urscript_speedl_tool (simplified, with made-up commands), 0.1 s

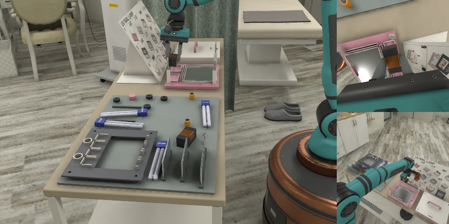R -5 499 1359, -11 99 -4, -98 -11 14, 36. Camera 610, -2 48 87, 100 5 0

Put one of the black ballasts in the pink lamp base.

speedl(in_tool([-0.003, -0.018, 0.098, 0.00, 0.00, 0.00]), a=5)
rq_move(195)
